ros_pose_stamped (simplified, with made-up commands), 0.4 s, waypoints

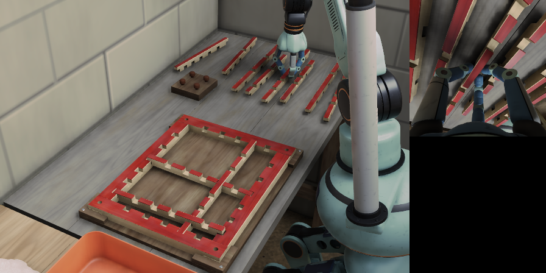R 293 -360 23, 1 -1 -100, -100 -1 -1, 15, tips 0 -18 147, 11 9 146, -11 9 145. Base. Camera -245 1161 889, 40 -71 -58, -87 -49 0
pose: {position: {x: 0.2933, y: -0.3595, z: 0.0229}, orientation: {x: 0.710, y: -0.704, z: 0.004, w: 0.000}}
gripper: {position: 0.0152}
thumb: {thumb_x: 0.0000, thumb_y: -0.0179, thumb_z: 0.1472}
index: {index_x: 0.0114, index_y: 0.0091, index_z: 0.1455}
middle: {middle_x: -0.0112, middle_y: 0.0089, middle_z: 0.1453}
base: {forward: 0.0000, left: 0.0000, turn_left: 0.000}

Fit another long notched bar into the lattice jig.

pose: {position: {x: 0.2949, y: -0.3403, z: 0.0832}, orientation: {x: 0.711, y: -0.704, z: 0.005, w: 0.000}}
gripper: {position: 0.0003}
thumb: {thumb_x: 0.0000, thumb_y: -0.0097, thumb_z: 0.1440}
index: {index_x: 0.0064, index_y: 0.0041, index_z: 0.1428}
middle: {middle_x: -0.0060, middle_y: 0.0030, middle_z: 0.1422}
base: {forward: -0.0005, left: -0.0003, turn_left: 0.000}
